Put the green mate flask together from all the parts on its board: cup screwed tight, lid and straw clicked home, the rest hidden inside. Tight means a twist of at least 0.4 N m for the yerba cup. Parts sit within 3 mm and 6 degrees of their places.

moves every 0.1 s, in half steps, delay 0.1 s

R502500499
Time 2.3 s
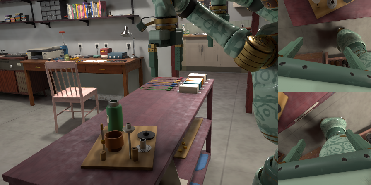C515 R584523520500600500569500572110e642477562 L519534433500600500569500572110e546481500

L502498499
L502498496
L505500492497498499500
L506502487494496497500e489514502
R500498500 L508502482492494495500e484522505
L510500478491494496500e479530503
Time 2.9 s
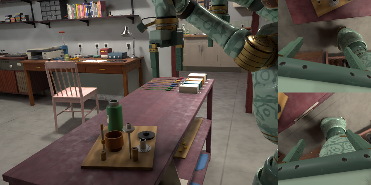C515 R584523520501600500569500572110e642477562 L520534431501600497568501573110e545483501

L513500474488492495500e475536501
L515498470487490494500e473538497
L518494464484488493500e472542500
L521492460480488493500e470548497
L522488459477488493500e468558498
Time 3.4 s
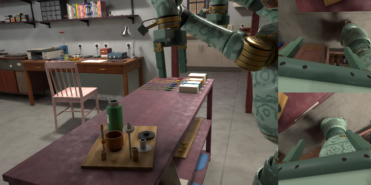C515 R584523520501600500569500572110e642477562 L524534423508599485561507579110e538492500

L525484460474486492500e468564493
L527476459472484491500e467568487
L528470458469484490500e468570482
L529462459466486490500e470574476
L530452464462486490500e471580471
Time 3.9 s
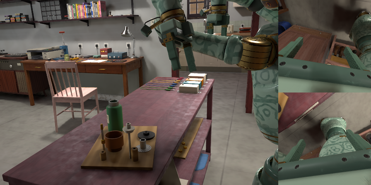C515 R584523520501600500569500572110e642477562 L531528412519591462551524583110e530509498

L528444469460486491500e473584462
L526438478457486490500e476584456
L524430486453488491500e482584450
L520422495449490488500e487584443
L517418509446490488500e492578435
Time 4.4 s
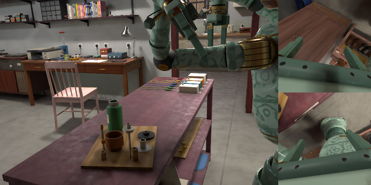C515 R584523520500600500569500572110e642478562 L538511406533566433545552573110e523531487

L510416522443492490500e496574430
L503414537440494489500e501568423
L497418553438496485500e507560417
L490424569437496484500e509552413
L480434584434498483500e513542409
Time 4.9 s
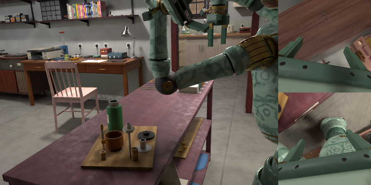C515 R584523520500600500569500572110e642477562 L539488415543517411549578539110e523550468

L472446598432502480500e517530406
L470462611431502478500e519518410
L476482621432496475500e520508412
L499504633434478474500e521498413
L545528647438452481500e521490421
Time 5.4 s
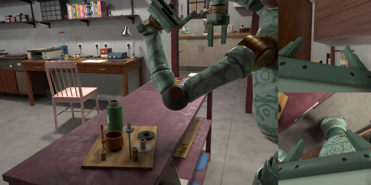C515 R584523520501600500569500572110e642477562 L532478446541452422566575489110e527557444

L601554663445426505500e515474431
L650578667456414544500e502442445
L669602653473416581500e492414458
L651632629491426607500e488394468
L604664606503436624500e494386474
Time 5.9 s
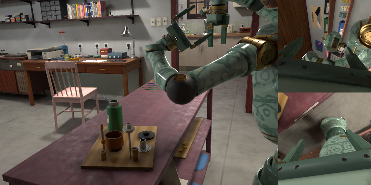C515 R584523520501600500569499572110e642477562 L563498488590457488544590502110e529546427

L543680581510450627500e504386472
Re500500500 L487676552507464621500e512400472
L448642526485472597500e512442481
L443592506464472561500e506484490
L457560502451468531500
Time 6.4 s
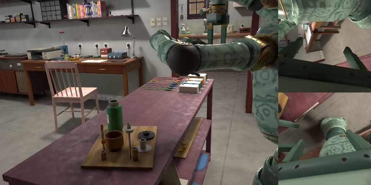C515 R584523520500600500569500572110e642477561 L565540504583552522448585497110e530522421

Re499500498 L465544507447466517500e489530516
L470538508448466514500e484526521
L475534508452466517500e486522527
L475532512453464519500e484516528
L471528515456462519500e485510530
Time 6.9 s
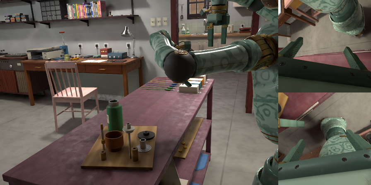C515 R584523520500600500569499572110e642477562 L556552505567572517447563443110e528528425

L471522517459462522500e484504532
L471518517463462524500e485500534
L471512517466462525500e486494531
L470510516470462524500e488490535
L468506517473460525500e489488529
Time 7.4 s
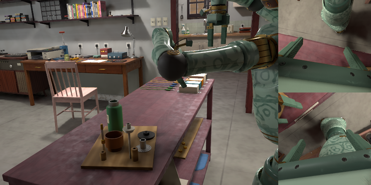C515 R584523520501600500569499572110e642477562 L548557510546588510467527410110e523529434

L469502514476460526500e491484528
L470498513479462524500e492484526
L470496513484464524500e494480525
L472494512486466524500e495478524
L473492509490468522500e497482518
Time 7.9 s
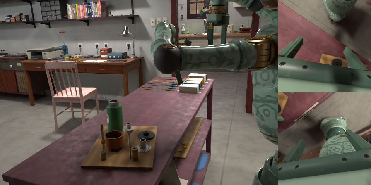C515 R584523520501600500569499572110e642478562 L539557514524597504499504400110e521525442

L475492508491470519500e497480515
L476490507492474518500e498480513
L481490507494476517500e499480514
L484490505495478515500
L486490504498484513500
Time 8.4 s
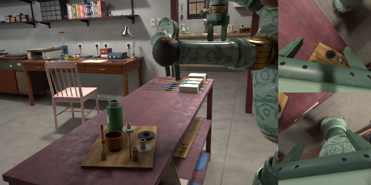C515 R584523520501600500569499572110e642477562 L532555516507600501525499403110e521519446

L489494502499488510500
L491494501500490507500
L496496500500494504500
L500498500
hold
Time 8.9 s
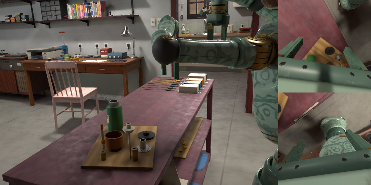C515 R584523520501600500569500572110e642477562 L530554517500600500535500406110e520518447

hold
hold
hold
L502498499
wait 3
B501503505
B504512517
B508525533
B511536548
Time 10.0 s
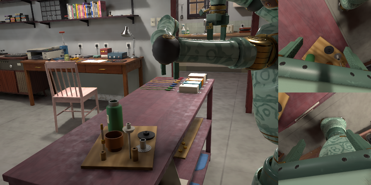C515 R582523518500600500568500573110e638477561 L528553514500600500536500407110e519518444

B513544559
B515550566
B515551569
B514549566
B513544559
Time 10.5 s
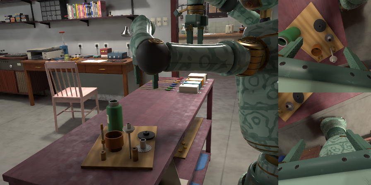C515 R551523490501600500550500587110e597477544 L499554474500600500556500417110e507518404

L505496501498500501500 B511536548
B508526535
B504514518
hold
hold
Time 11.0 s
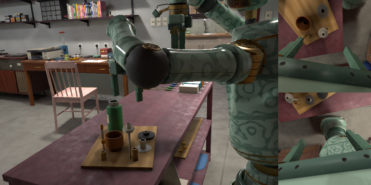C515 R533523466501600501536499593110e571477527 L485554441500600500569500427110e503518375

hold
hold
hold
hold
hold
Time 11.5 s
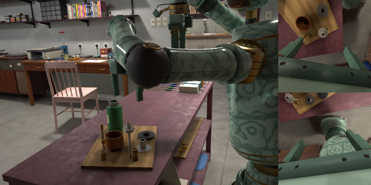C515 R534523466501600500536499593110e571477527 L485554442500600500568500427110e503518375

hold
hold
R476514507498492513500 L502500499500498500460
R453530519495484524500 L503502501500494500460
R441550535495480526500 L501506502500492500460
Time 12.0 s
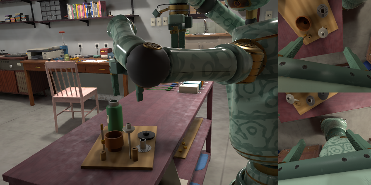C515 R532524467497600500534501594110e571478528 L486554442500600500569500427108e503518375

R441564546496480528500 L500508500500494500460
R442570551496480528500 L500510500500494500464
R444570551496480528500 L501510502500494500500
R443568550494480529500 L503514501500494500500
R445566549494480529500 L502516499500494500500
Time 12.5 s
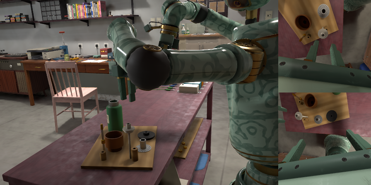C515 R516541479472596493514511598110e568489545 L485556442500600500573500432032e503519375

R447564548496482528500 L502518499500494500500
R450560546496482528500 L503520501500494500500
R451556543496480528500 L503522501500492500500
R453556542496480528500 L501524502501492502500
R455554543496480528500 L500526500501494502500
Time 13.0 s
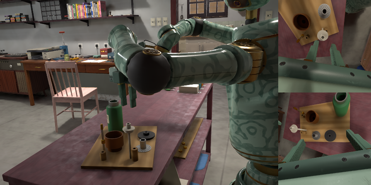C515 R501559492451585482491516598110e569504561 L486562443500600500577500437032e504521374

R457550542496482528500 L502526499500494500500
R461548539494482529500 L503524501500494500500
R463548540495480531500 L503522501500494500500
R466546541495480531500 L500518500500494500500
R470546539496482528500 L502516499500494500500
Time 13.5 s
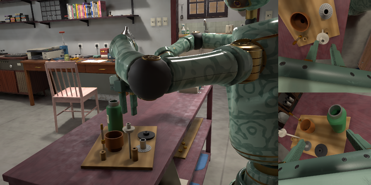C515 R489573503435569467469515594110e574523573 L486569443500600500581500441032e504524373

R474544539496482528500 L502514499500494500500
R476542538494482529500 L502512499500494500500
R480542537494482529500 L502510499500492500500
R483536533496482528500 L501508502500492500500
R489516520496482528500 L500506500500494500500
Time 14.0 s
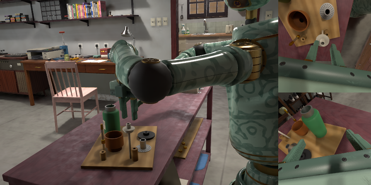C515 R482586513427549452449508586110e580537577 L486573443500600500585500447032e504526373

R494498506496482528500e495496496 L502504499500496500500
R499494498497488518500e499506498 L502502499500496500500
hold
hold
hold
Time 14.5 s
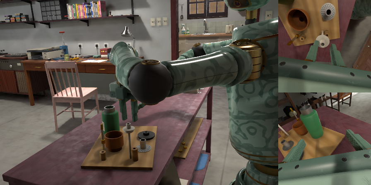C515 R480588516426534442438500579110e579537577 L486574443500600500587500450032e504526373

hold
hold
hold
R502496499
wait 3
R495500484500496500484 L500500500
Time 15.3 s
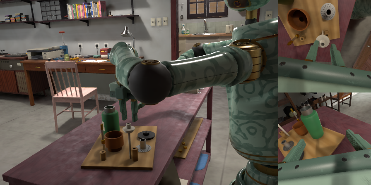C515 R480588516426534442438500579110e579536577 L486574443500600500587500450032e504526373

R487502466500492500500 L499504498
R478504443500490500500 L496508498
R469506428500490500500 L495510499
R466508423500490500500 L496512500
R465510425502492499500 L497514499
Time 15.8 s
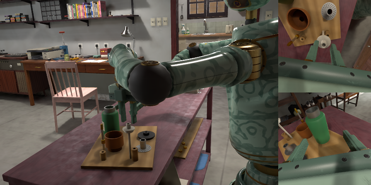C515 R474589502431534436432500574094e570535568 L485576443501600500587500450032e504527373

R467512440502494499500 L499514498
R470514453500494500500 L499512498
R470516462500496500500 L500510500
R468516465 L500508500
R471516471 L502506499
